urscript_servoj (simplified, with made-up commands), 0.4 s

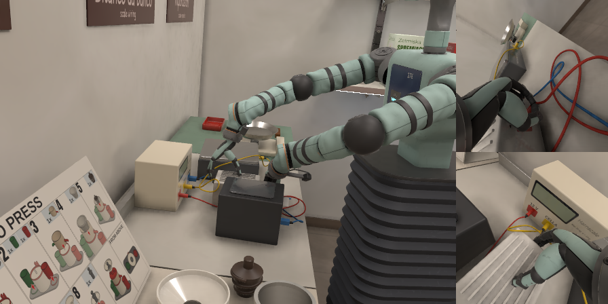R joints 73 19 -71 48 90 -68 72, 593 -20 88, -35 27 -90, 92 -4 -38, 70, tips 13 0 105, 18 83 104, 3 83 105. L joints 68 33 -92 85 77 -28 -8, 462 -5 31, 19 0 -98, -10 99 -2, 0, tips 17 -31 90, 17 -44 92, 5 -38 53. Torso joints 305. Base. Camera 708 1201 574, -9 -95 -31, -99 6 8
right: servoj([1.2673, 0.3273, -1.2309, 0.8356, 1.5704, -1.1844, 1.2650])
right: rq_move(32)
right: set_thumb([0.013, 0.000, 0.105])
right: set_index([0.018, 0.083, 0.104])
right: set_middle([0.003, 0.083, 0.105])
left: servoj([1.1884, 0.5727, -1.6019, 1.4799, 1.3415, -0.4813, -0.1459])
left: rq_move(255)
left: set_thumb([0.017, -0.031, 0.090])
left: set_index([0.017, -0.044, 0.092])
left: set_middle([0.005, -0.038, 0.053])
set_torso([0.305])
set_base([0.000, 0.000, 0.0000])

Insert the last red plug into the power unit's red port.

right: servoj([1.2631, 0.3162, -1.2293, 0.8311, 1.5930, -1.2021, 1.2613])
right: rq_move(89)
right: set_index([0.017, 0.051, 0.104])
right: set_middle([0.004, 0.049, 0.099])
left: servoj([1.2017, 0.5869, -1.6046, 1.4701, 1.3897, -0.4742, -0.1928])
left: set_thumb([0.017, -0.047, 0.082])
left: set_index([0.019, -0.030, 0.082])
left: set_middle([0.005, -0.037, 0.053])
set_base([0.000, 0.000, -0.0001])
